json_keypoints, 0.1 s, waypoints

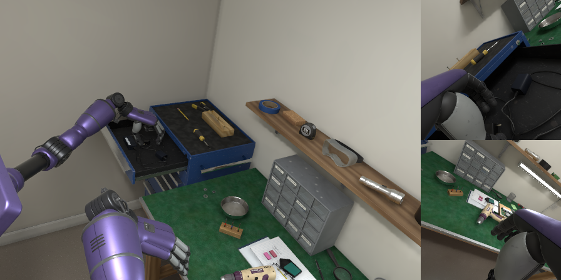R 656 94 259, 0 0 -100, 100 0 0, 168, tips 26 -19 216, 37 182 218, 7 183 219, -22 184 213, -49 181 180. L 753 1119 84, 21 0 -98, -98 5 -21, 73, tips 27 -30 216, 42 -129 219, 11 -129 219, -18 -70 112, -38 -70 100. Camera 525 -687 1290, 27 80 -53, 96 -23 14
{"right": {"points": [656.0, 94.1, 379.4, 562.1, 94.0, 259.3, 750.1, 94.0, 259.4], "thumb": [26.2, -18.5, 216.2], "index": [36.9, 182.3, 218.3], "middle": [6.9, 183.1, 219.3], "ring": [-21.9, 183.8, 212.8], "little": [-49.1, 180.7, 180.0]}, "left": {"points": [728.2, 1118.9, 201.3, 707.6, 1121.4, 74.3, 798.3, 1117.0, 93.4], "thumb": [26.7, -30.0, 215.8], "index": [41.8, -128.5, 219.1], "middle": [11.3, -129.2, 219.4], "ring": [-17.5, -70.4, 112.4], "little": [-38.3, -70.3, 99.8]}}

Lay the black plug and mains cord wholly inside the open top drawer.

{"right": {"points": [655.7, 94.9, 379.6, 561.8, 94.8, 259.6, 749.8, 94.8, 259.7]}, "left": {"points": [726.5, 1119.2, 211.2, 705.3, 1121.4, 83.6, 799.8, 1117.5, 104.6], "thumb": [25.7, -26.4, 218.0], "index": [41.8, -129.4, 219.0], "middle": [11.3, -129.3, 218.8], "ring": [-17.9, -70.7, 114.6], "little": [-37.3, -69.9, 102.2]}}
